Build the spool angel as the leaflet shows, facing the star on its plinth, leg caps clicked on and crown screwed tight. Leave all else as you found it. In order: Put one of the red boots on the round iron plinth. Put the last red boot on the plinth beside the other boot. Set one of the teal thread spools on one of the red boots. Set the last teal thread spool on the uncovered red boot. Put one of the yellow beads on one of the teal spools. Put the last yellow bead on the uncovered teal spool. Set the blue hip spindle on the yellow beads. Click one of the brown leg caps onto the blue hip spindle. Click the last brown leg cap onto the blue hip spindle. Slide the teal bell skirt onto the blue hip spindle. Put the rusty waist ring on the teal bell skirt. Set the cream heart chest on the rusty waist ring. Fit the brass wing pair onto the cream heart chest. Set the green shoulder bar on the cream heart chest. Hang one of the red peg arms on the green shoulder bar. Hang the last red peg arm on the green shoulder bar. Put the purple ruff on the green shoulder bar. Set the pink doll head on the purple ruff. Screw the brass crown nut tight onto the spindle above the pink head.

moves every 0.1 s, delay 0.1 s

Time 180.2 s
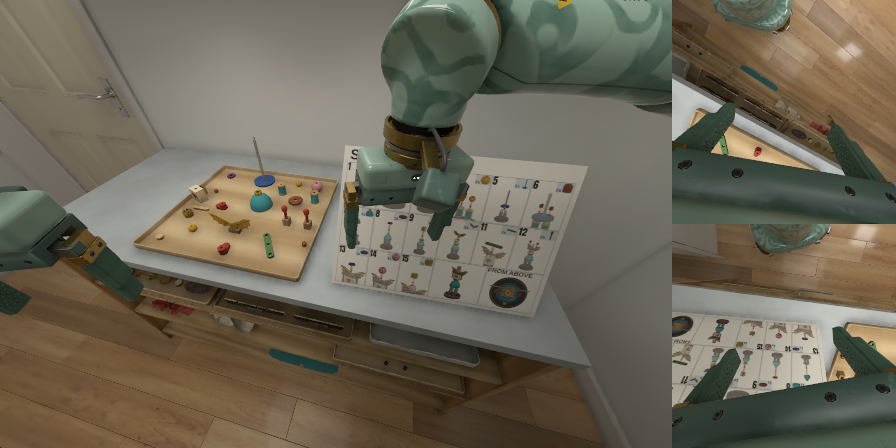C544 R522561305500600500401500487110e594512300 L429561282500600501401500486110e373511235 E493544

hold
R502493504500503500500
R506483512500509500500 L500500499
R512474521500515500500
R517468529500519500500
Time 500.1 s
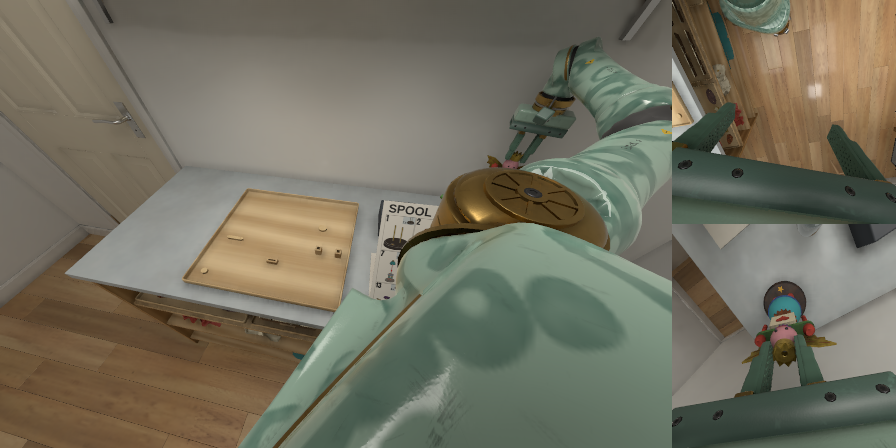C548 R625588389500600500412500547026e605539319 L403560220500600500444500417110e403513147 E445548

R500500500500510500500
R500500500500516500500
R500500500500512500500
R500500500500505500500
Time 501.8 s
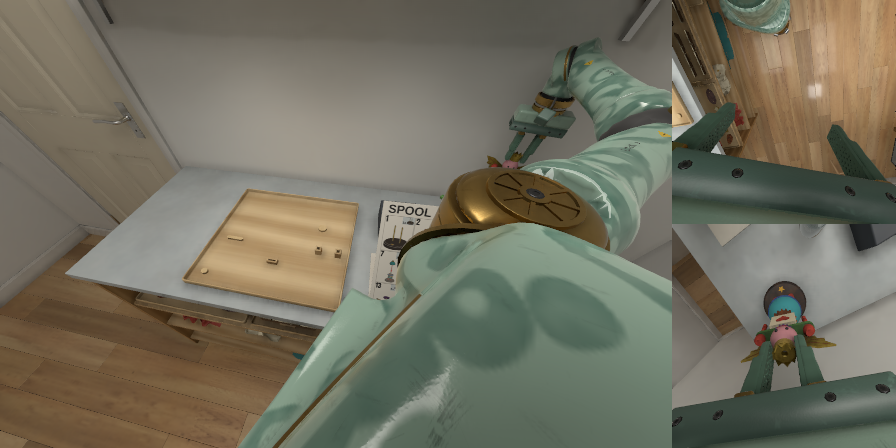C548 R625588389500600500410500544026e605540319 L403560220500600500444500417110e403514147 E445548

R500500500500510500500
R500500500500516500500
R500500500500513500500
hold
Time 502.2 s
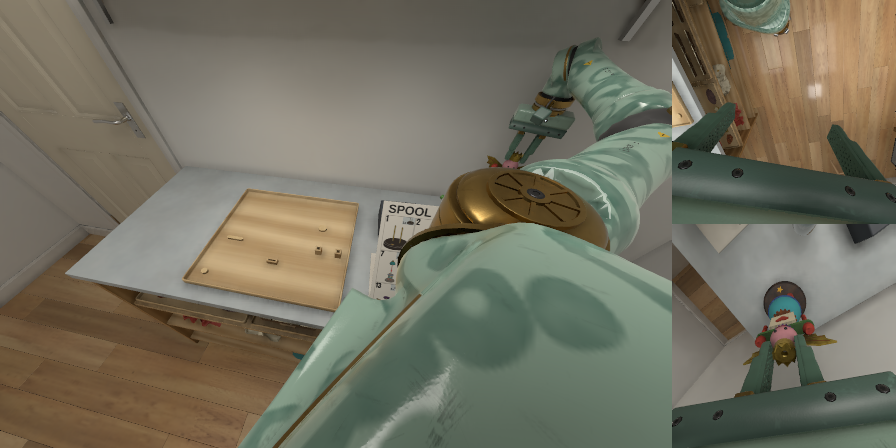C548 R625588389500600500416500554026e605540319 L403560220500600500444500417110e403514147 E445548

hold
R500500500500500499511
hold
R500500499500500500500
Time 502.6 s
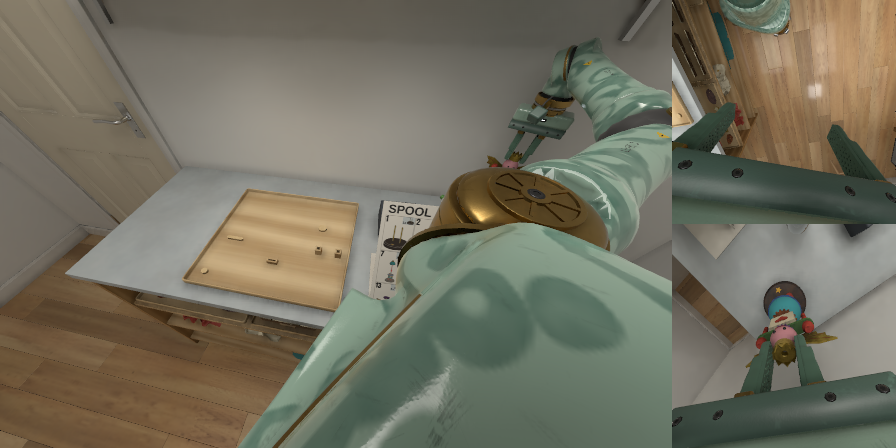C548 R625588389500600500419500558031e605540319 L403560220500600500444500417110e403514147 E445548

hold
hold
R500499500500493500500
R500499500500481500463
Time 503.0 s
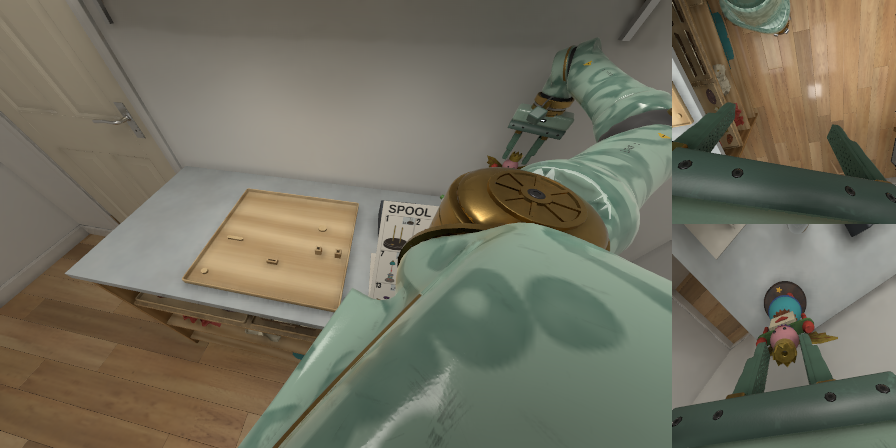C548 R625588389500600500419500558037e605540319 L403560220500600500444500417110e403514147 E445548

R500500500500480500500
hold
hold
R501500500
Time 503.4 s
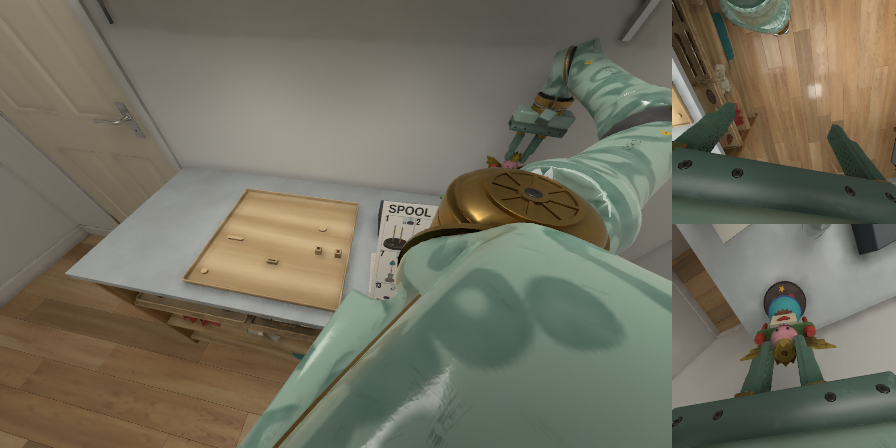C548 R625588389500600501408500540026e605539319 L403560220500600500444500417110e403514147 E445548

R501500500500512500500
R500500500500530500500
R500500500500532500500
R500500500500518499500
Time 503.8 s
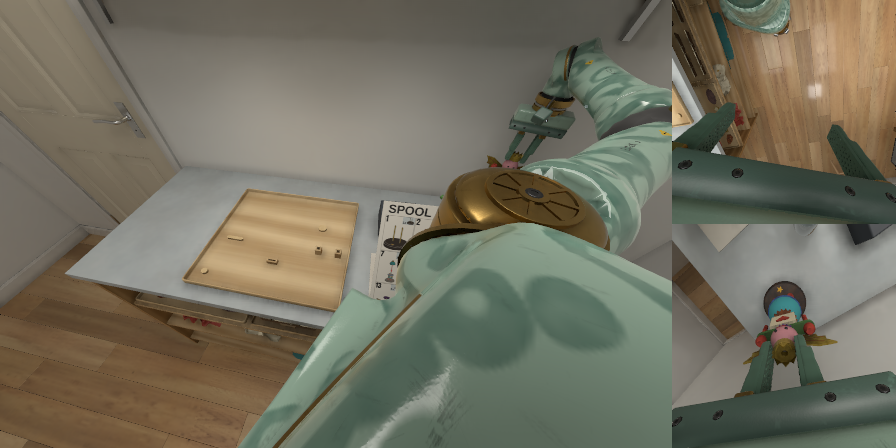C548 R625588389500600500418500557026e605540319 L403560220500600500444500417110e403514147 E445548

hold
R500500499500500500500
hold
hold
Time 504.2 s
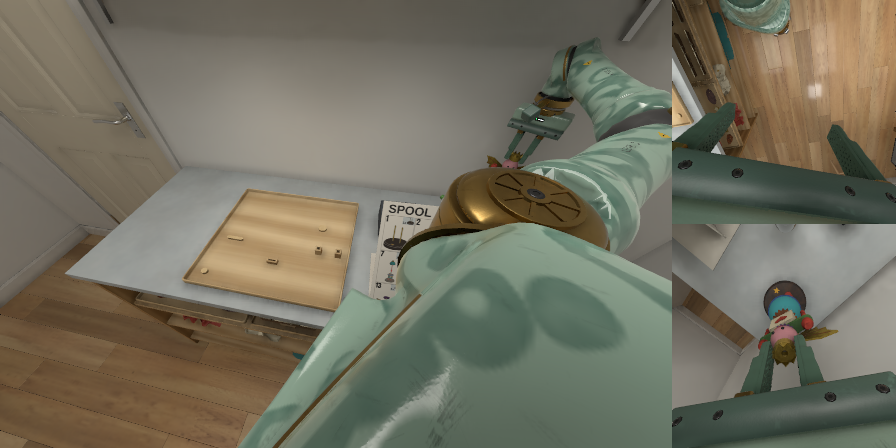C548 R625588389500600500428500569026e605540319 L403560220500600500444500417110e403514147 E445548

R501500500499500500512
hold
hold
hold
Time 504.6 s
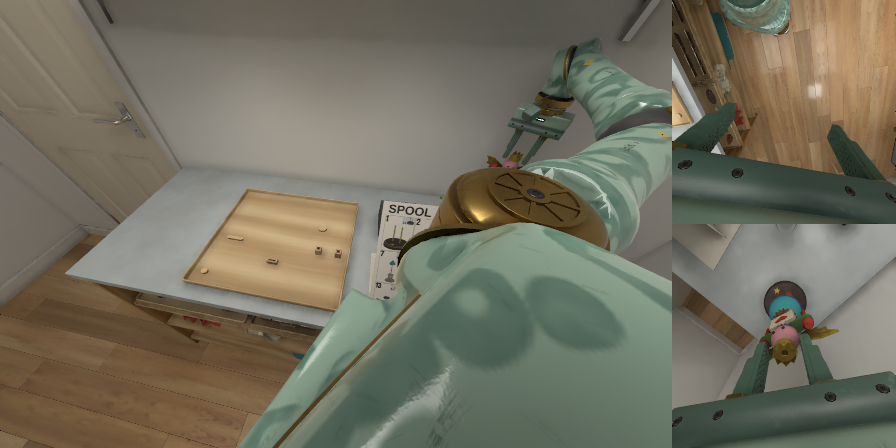C548 R625588389500600500428500569038e604540320 L403560220500600500444500417110e403514147 E445548

R499500500500492500500
R499500500500472500500e500500497
R500499500500454500500
R501499500500447500500
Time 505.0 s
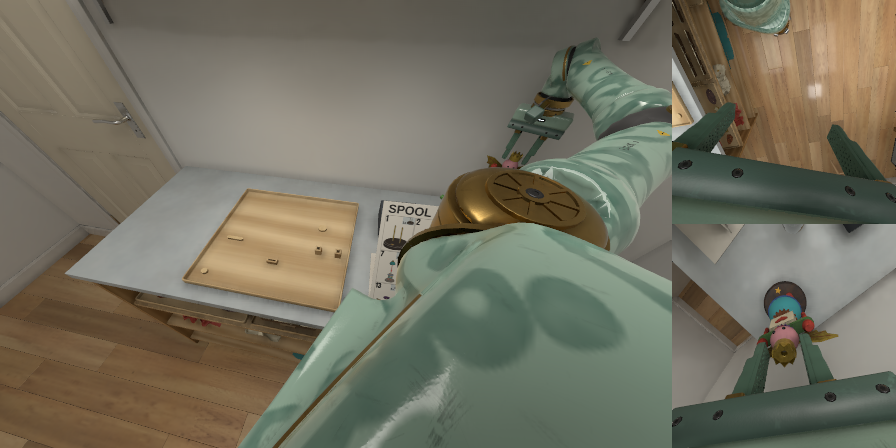C548 R625588389500600500417500556038e605539319 L403560220500600500444500417110e403514147 E445548

R501499499500446501500
R500500499500445501500e501495499
R500500500500445500500
R500500500500446500500
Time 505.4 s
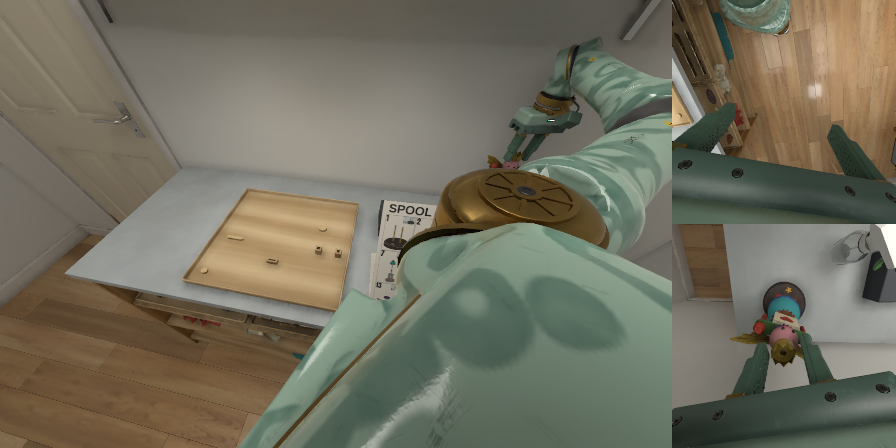C548 R625588389500600500402500483038e605537319 L403560220500600500444500417110e403513147 E445548

R500499499499446500500
R500499499499445500500e499495501
R500499500500445500500
R500500500500446501500
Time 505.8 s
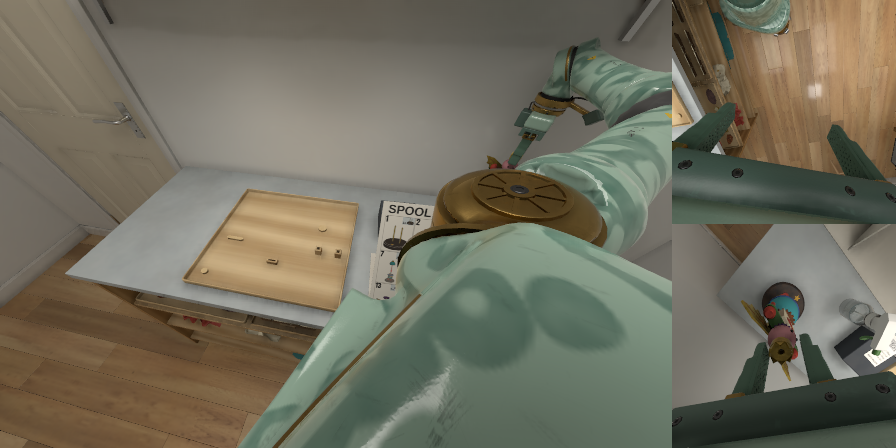C548 R625588389500600500442500418038e604534319 L403561220500600500444500417110e403514147 E445548

R501500500499446500500
R500499500499446500500e499498502
R500499500500445501500
R500500500500445501500
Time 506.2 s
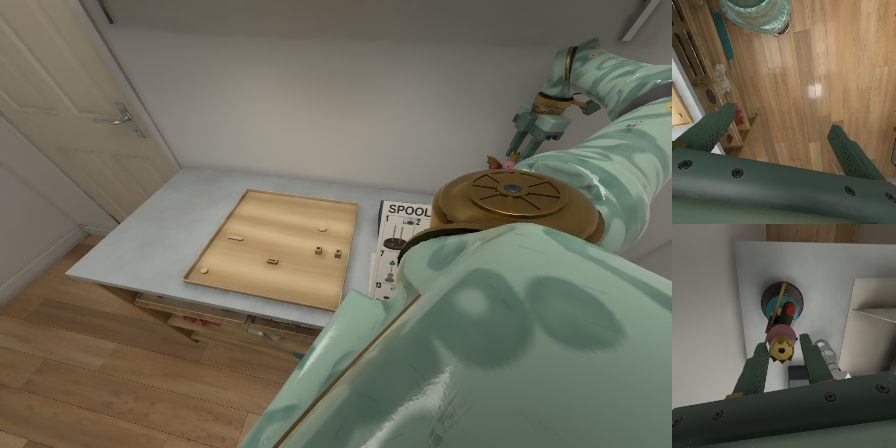C548 R625588389500600499516499401038e604532320 L403561220500600500444500417110e403514147 E445548

R501500499500446500500
R500499500500446500500
R500499500500454501463
R500500500500473500500
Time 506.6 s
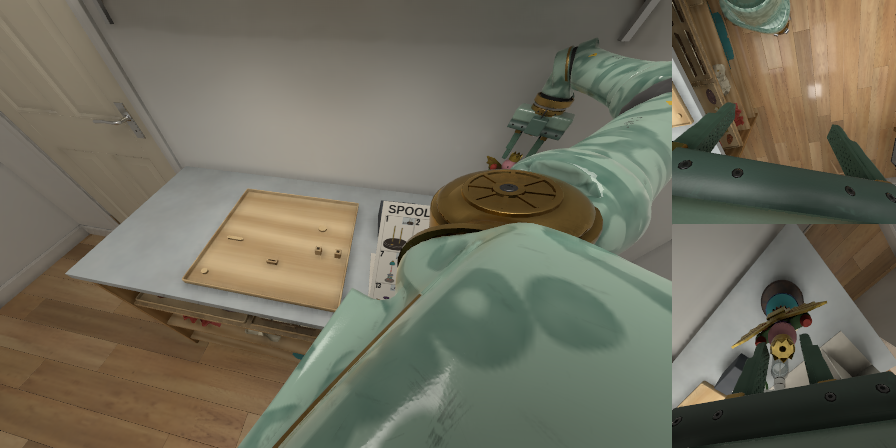C548 R625588389500600500581500441038e604530320 L403561220500600500444500417110e403514147 E445548

R500500499500491500500
hold
R500500500500509500500e501506501
R500500500500530500500
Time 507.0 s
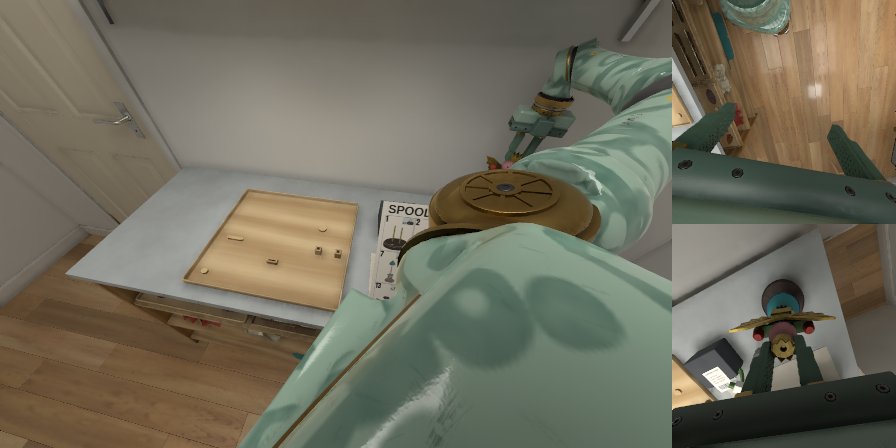C548 R625588389500600500592500462025e603529320 L403561220500600500444500417110e403514147 E445548

R500500500500549500500
R500500500500557499500
R500500500500558499500
R501500500500558499500e501507500
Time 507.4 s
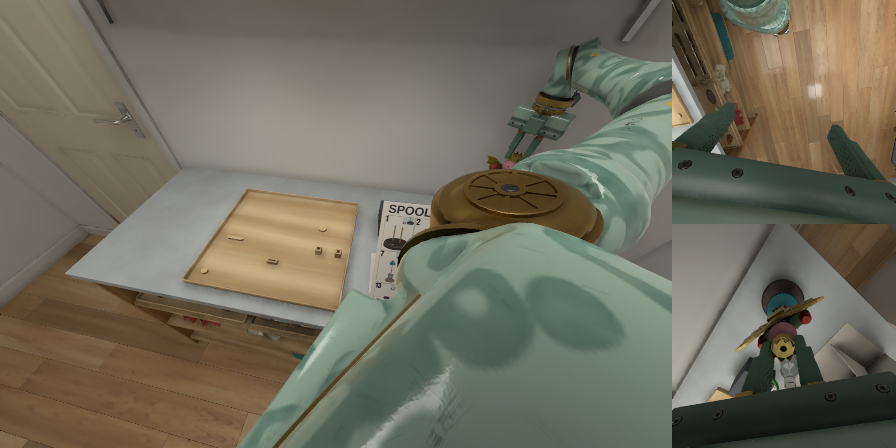C548 R625588389499600500556500417025e604531320 L403560220500600500444500417110e403514147 E445548

R501500499500558499500
R500500499500557500500
R500500499500557500500
R500501499500558500500e501508501
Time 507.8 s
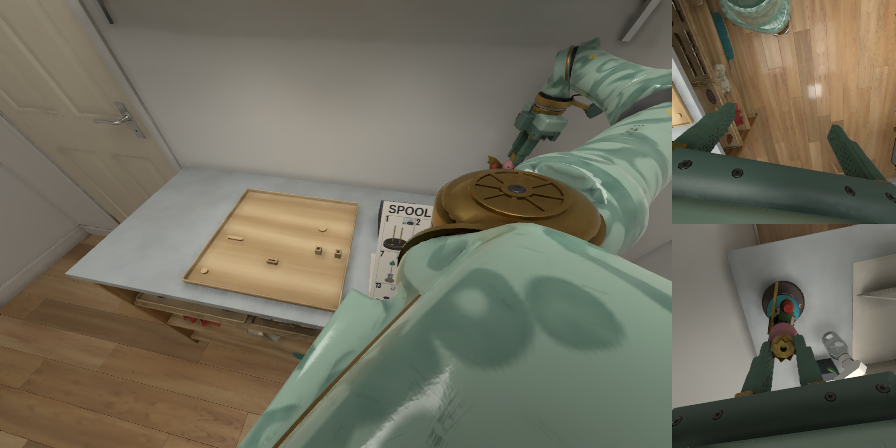C548 R625588389500600501478500403025e604533319 L403561220500600500444500417110e403514147 E445548

R500501499500558500500
R500501500500557500500
R501501500500552500500
R501501500500539500500
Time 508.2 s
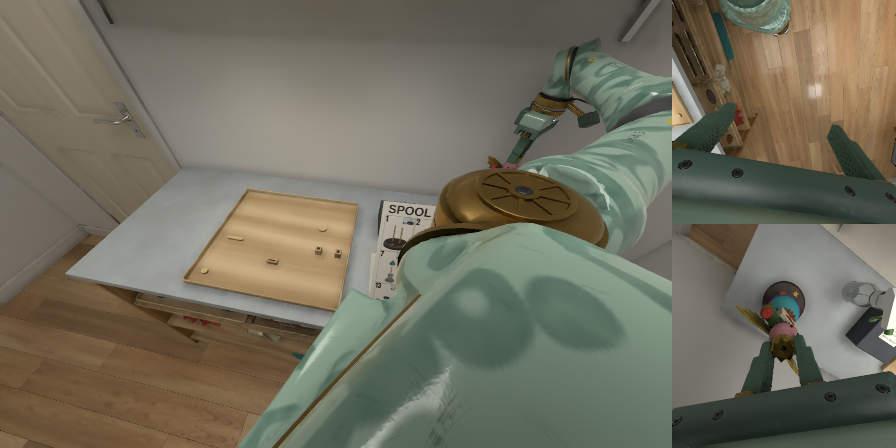C548 R625588389500600501414500450025e605536319 L403561220500600500444500417110e403514147 E445548

R501501499500526500500
R500501500500520500500
R500501500500519500500e500505501
R501501500500519500500
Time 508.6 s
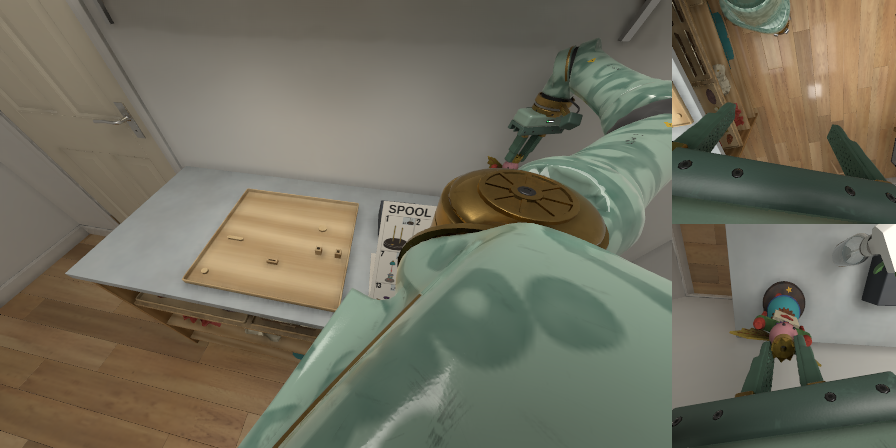C548 R625588389500600501400500492025e605537319 L403561220500600500444500417110e403514147 E445548

R501501500500524499500
R501501500500538499500
R500501500500543499500
R500501500500527500500
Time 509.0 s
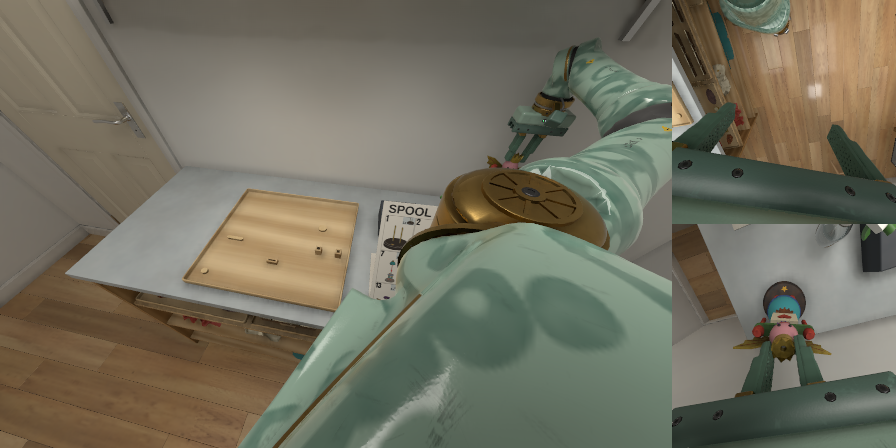C548 R625588389500600501405500531025e605538319 L403561220500600500444500417110e403514147 E445548

hold
hold
R500501500499500500512
hold
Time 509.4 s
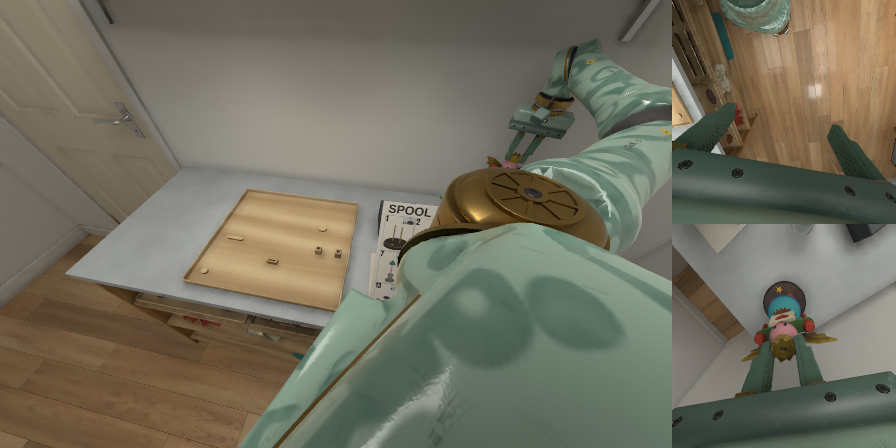C548 R625588389500600501415500553025e605539319 L403560220500600500444500417110e403514147 E445548

hold
hold
R500499500500498500500
R500499500500481500500e500501500
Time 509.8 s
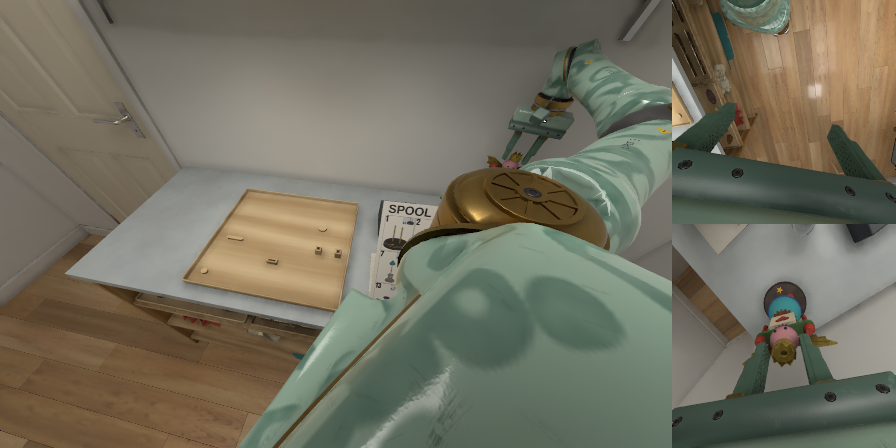C548 R625588389500600500415500553037e604539319 L403560220500600500444500417110e403514147 E445548

R500499500500459500500
R500500499500446500500
R501500499500443500500
R500499500500442501500e499495499
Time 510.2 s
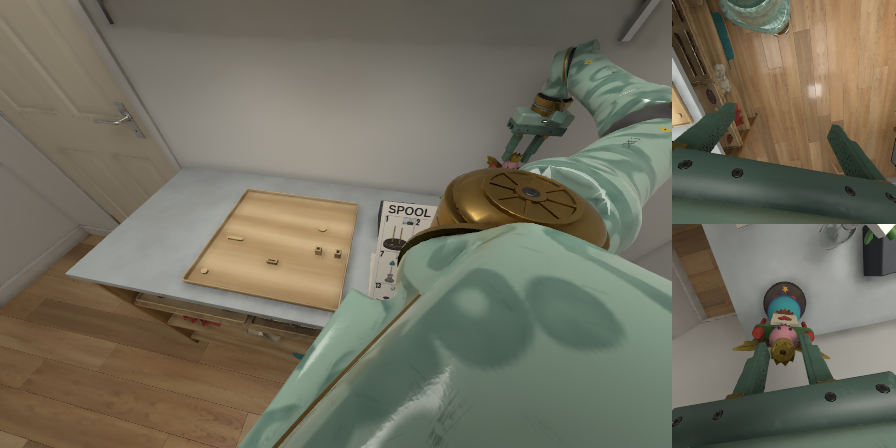C548 R625589389500600500400500508037e605538319 L403561220500600500444500417110e403514147 E445548

R500499500500442501500
R500500500499442500500
R501499499500442500500
R500499499500443500500e501496501
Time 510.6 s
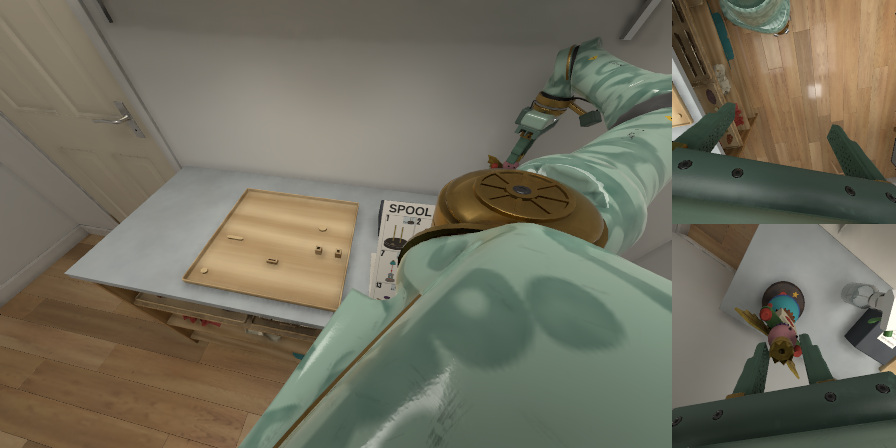C548 R625588389500600500427500432037e604534319 L403560219500600500444500417110e403513147 E445548

R500499500500443500500
R500500500499442500500
R500500500499442500500
R500500500500442501500e499496500
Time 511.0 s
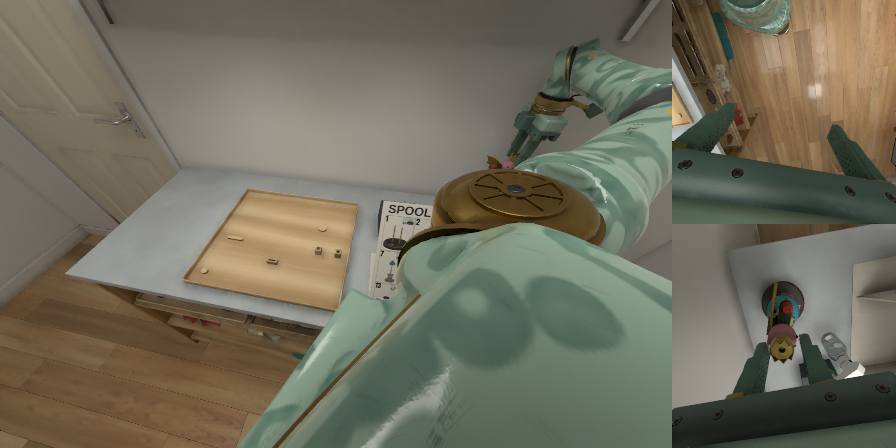C548 R625588389500600500500500400037e604532319 L403561220500600500444500417110e403514147 E445548

R500500500500442501500
R501499499500443501500
R500499499499444500463e499496501
R500499500500461500500
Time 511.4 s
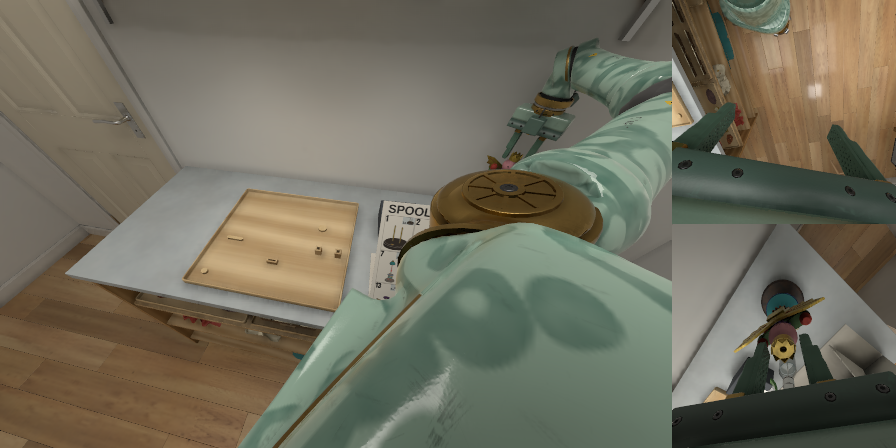C548 R625588389499600500573500432037e603530320 L403560220500600500444500417110e403514147 E445548

R500500500500483500500
hold
R500500500500501500500
R500500500500517500500
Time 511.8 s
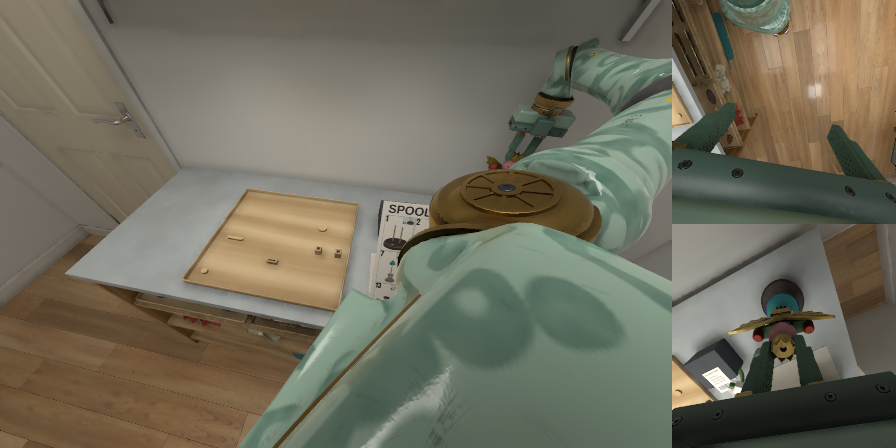C548 R625588389500600499592500461025e603530320 L403560220500600500444500417110e403514147 E445548

R500500500500537500500
R500500500501550500500e502505499
R500500500501554499500
R500500500500554499500
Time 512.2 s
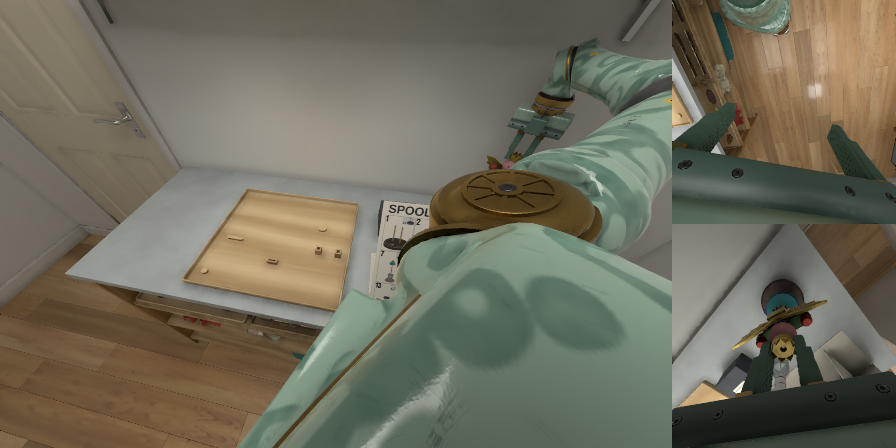C548 R625588389500600500568500426025e604530320 L403560220500600500444500417110e403514147 E445548

R501500500500553500500e500505500
R501500499500553500500
R500500499500553499500
R500501499500553499500e502508499
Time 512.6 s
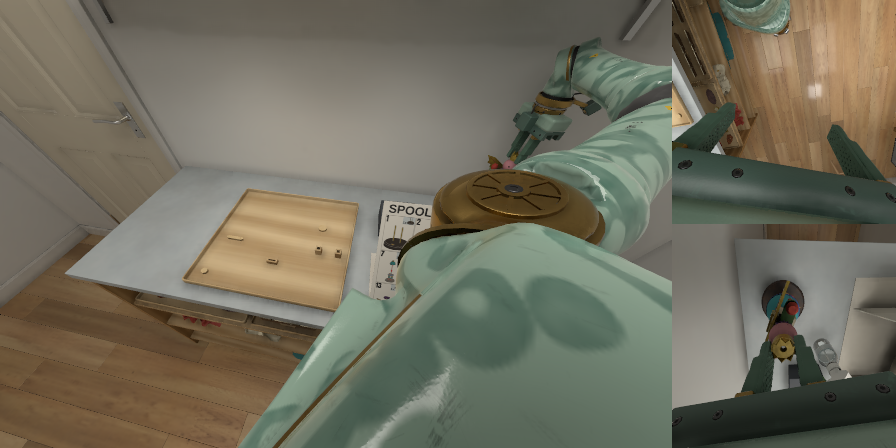C548 R625588389499600500497500400025e604532319 L403560220500600500444500417110e403514147 E445548

R500501499500554500500
R501501500500554500500
R501501500500554500500
R500501500500553500500
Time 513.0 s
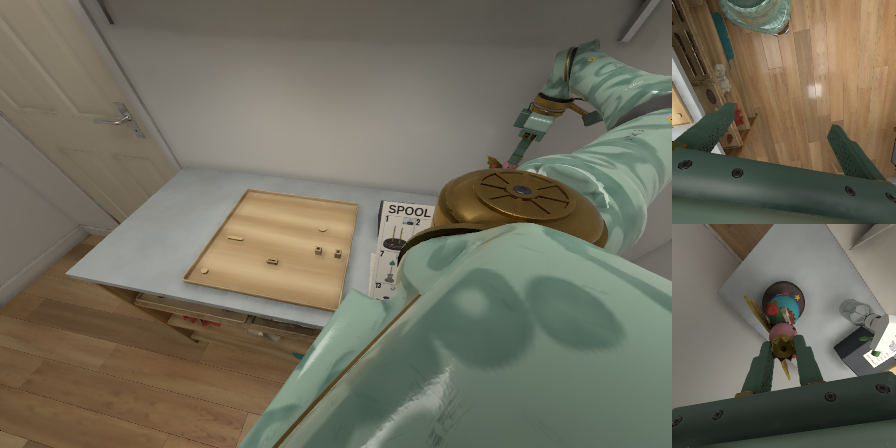C548 R625588389500600501429500430025e605535319 L403561220500600500444500417110e403514147 E445548

R500501500500554499500e500508500
R501501500500553500500
R501501500500553500500
R501501500500553499500
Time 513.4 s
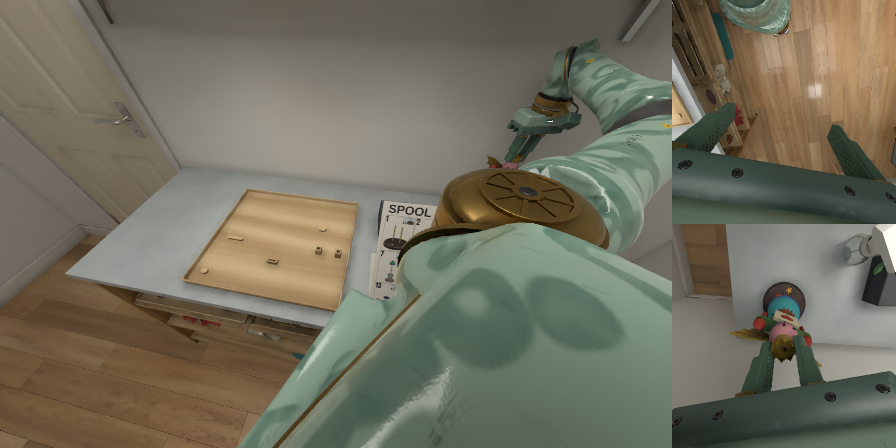C548 R625588389500600500400500498025e605537319 L403561220500600500444500417110e403514147 E445548

R500501500500552499500e500508501
R501501500500536499500
R501501500500516499500
hold
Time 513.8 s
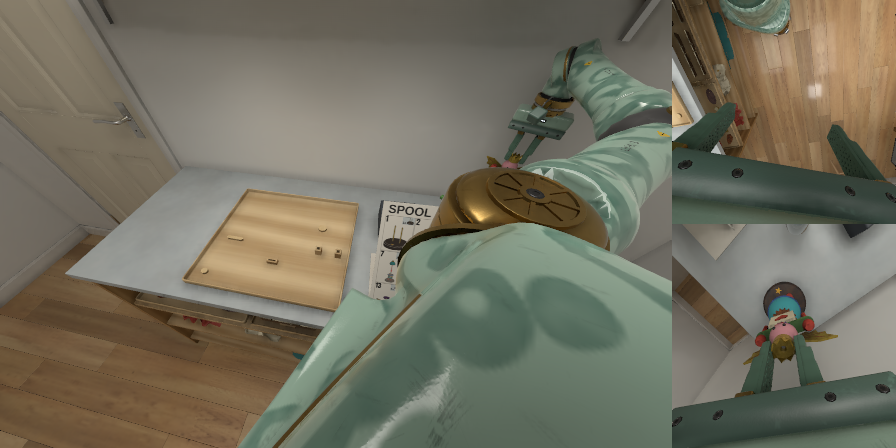C548 R625588389500600500421500561025e605540320 L403561220500600500444500417110e403514147 E445548

hold
R500501500500500499512
hold
hold
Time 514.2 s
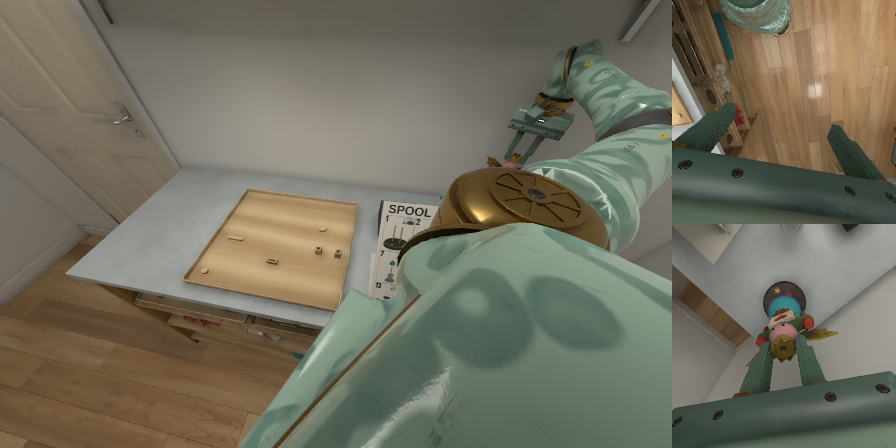C548 R625588389500600501423500564037e605540319 L403561220500600500444500417110e403514147 E445548

R500499500499490500500
R500499500499480500463
R500500500500482500500
hold
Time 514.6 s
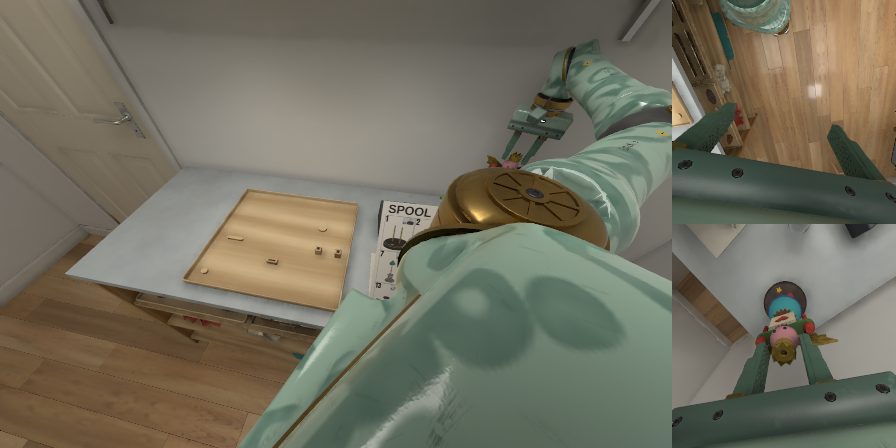C548 R625589389500600500415500553035e604539320 L403561220500600500444500417110e403514147 E445548

R500500499
hold
R500500500500507500500
R500500500500516500500
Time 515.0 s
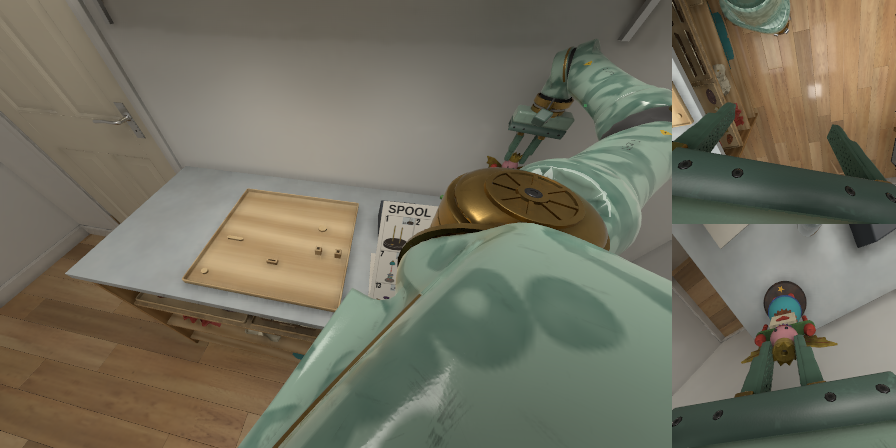C548 R625589389500600500412500547025e605539319 L403561220500600500444500417110e403514147 E445548

R500500500500515500500
hold
hold
R500500500500500500512
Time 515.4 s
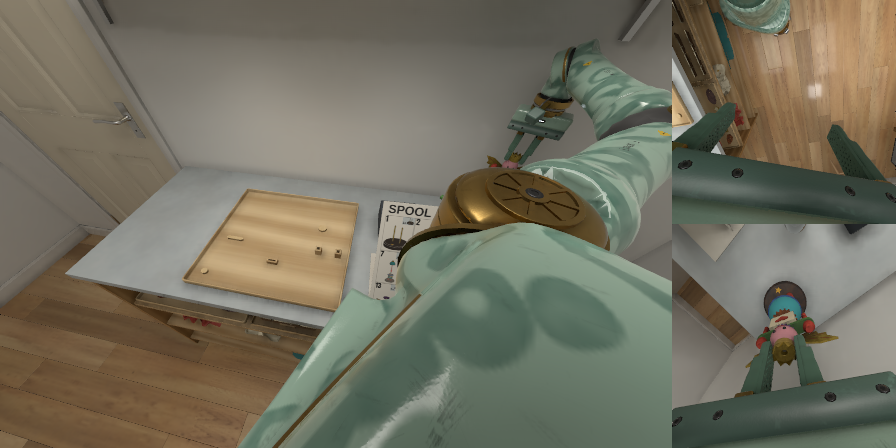C548 R625589389500600500421500561025e605540319 L403561220500600500444500417110e403514147 E445548

hold
hold
R500500500500487500500
R500499499500467500500e501498499
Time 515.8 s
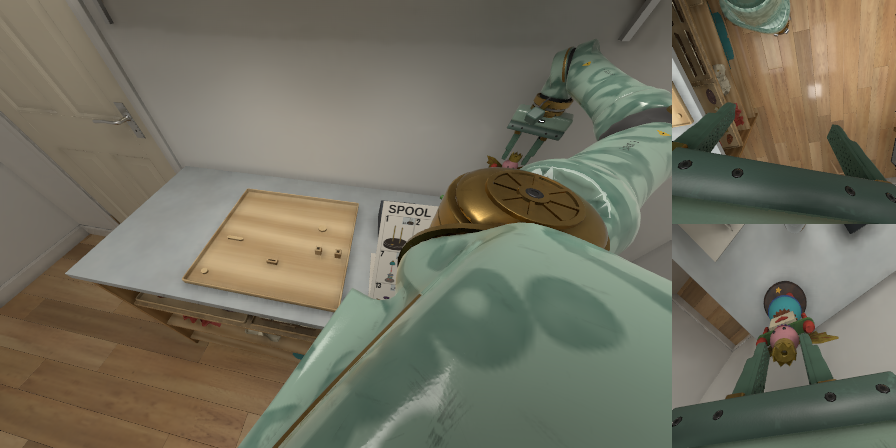C548 R625589389500600500421500561037e605540319 L403561220500600500444500417110e403514147 E445548

R500499499500452500500
R501499500500448500500
R501500500499447500500
R500500500499447501500e498495500
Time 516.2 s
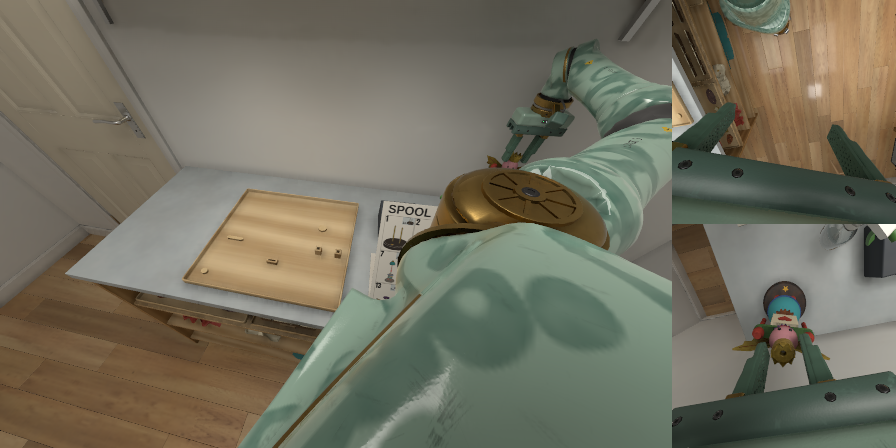C548 R625589389500600501400500507037e605538319 L403561220500600500444500417110e403514147 E445548

R500500500499448501500
R500499500500447501500
R500499499500447500500
R500499499500447500500e501497500
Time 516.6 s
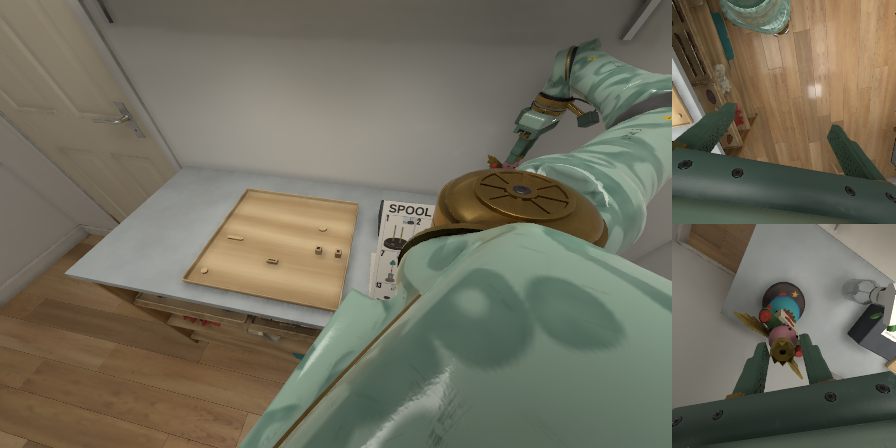C548 R625588389499600500422500437037e604535319 L403560220500600500444500417110e403513147 E445548

R500500500500447500500
R500500500500447501500
R500500499499448500500
R500499500500447500500
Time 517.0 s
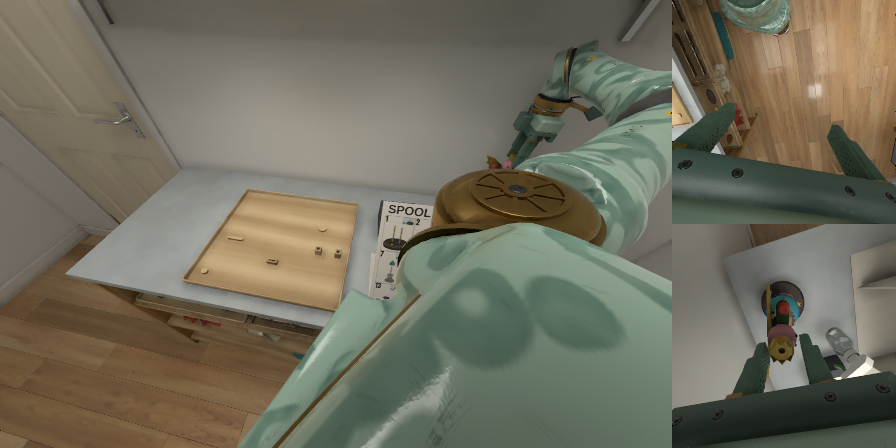C548 R625589389500600500487500401037e604533319 L403561220500600500444500417110e403514147 E445548

R500499500500447501500e499497501
R501499500500447501500
R500500500500448500500
R500500499500448500463
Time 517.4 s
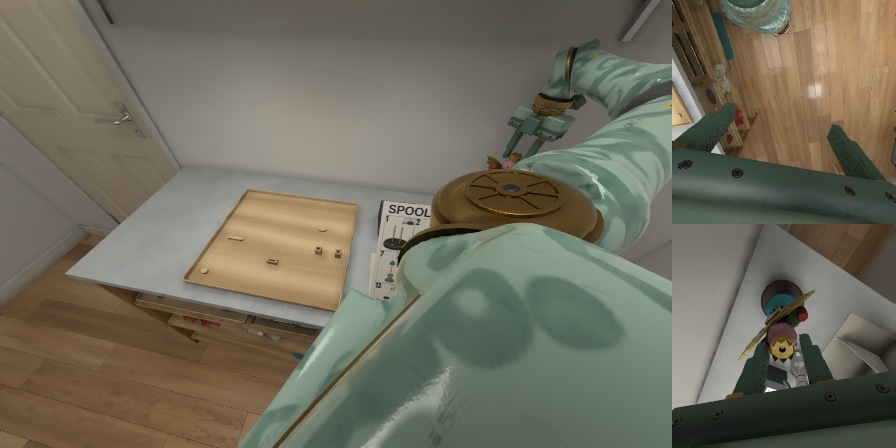C548 R625589389499600500559500419037e604531320 L403561220500600500444500417110e403514147 E445548

R500499499500461500500e500498500
R500499500500481500500
R500499500500495500500
hold
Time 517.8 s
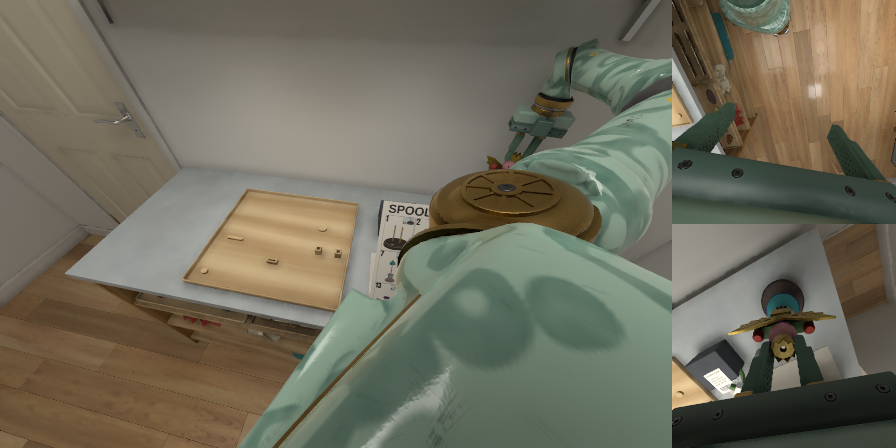C548 R625588389500600500592500461026e604530320 L403560220500600500444500417110e403514147 E445548

R500499499500513500500
R500499500500533500500
R500500500500547500500e500504500
R500500500500552499500
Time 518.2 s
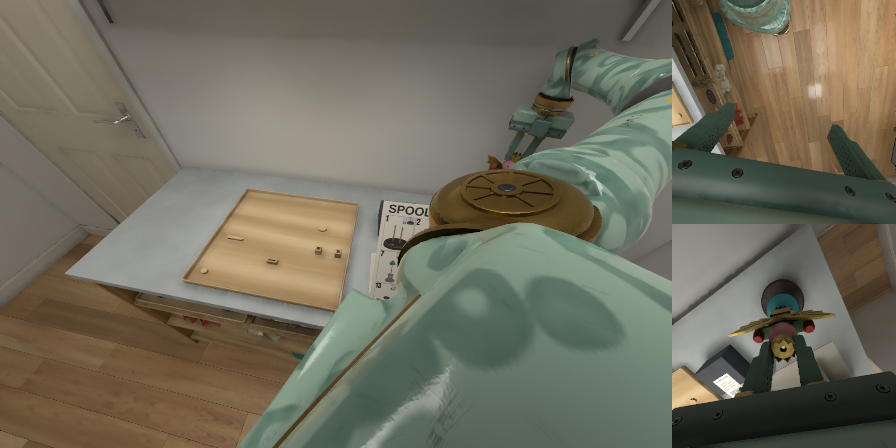C548 R625588389500600500583500444026e603530320 L403560220500600500444500417110e403514147 E445548

R500500499500553499500
R501500499500553499500e501505499
R501500499500552499500
R501500500500552500500
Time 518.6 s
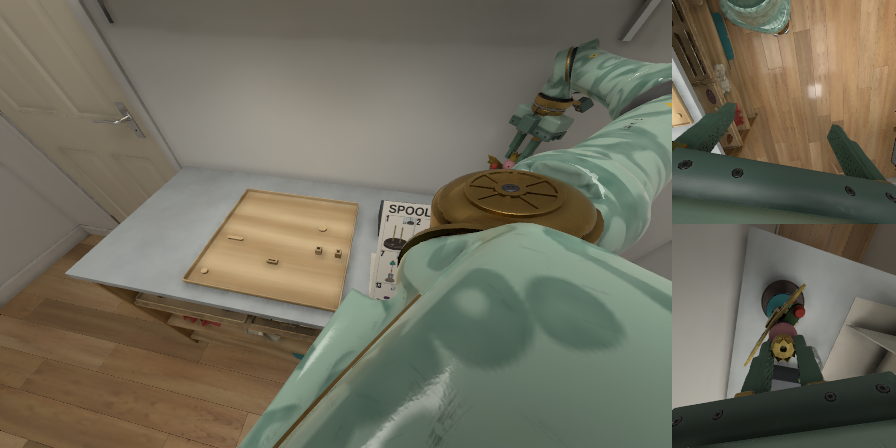C548 R625589389500600500522500402026e604532319 L403560220500600500444500417110e403514147 E445548

R500500500500552500500e501508501
R500500499500552500500
R500500500500544499500
R500500499500531499500
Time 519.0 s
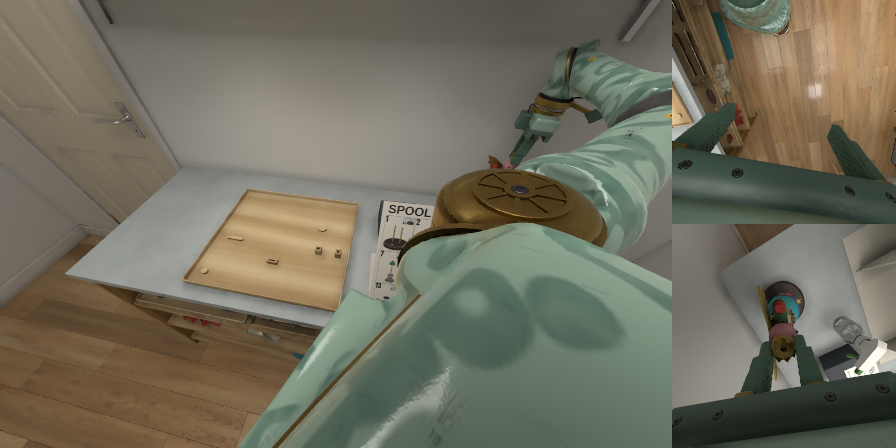C548 R625589389499600500450500413026e604535319 L403561220500600500444500417110e403514147 E445548

R500500500500521500500
R500500500500517500500
R500500500500517500500
R500500499500517500500
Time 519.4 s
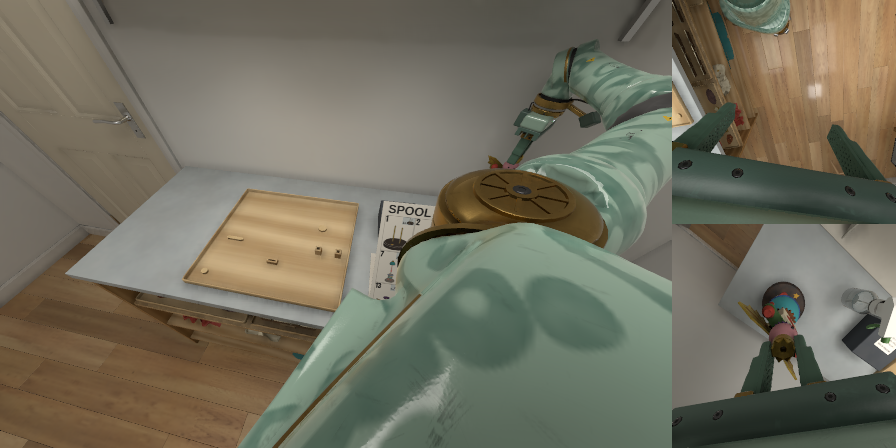C548 R625589389500600500422500437026e604535319 L403561220500600500444500417110e403514147 E445548

R501500499500526500500
R501500500500539500500e500507501
R500500500500549499500
R500500500501552499500
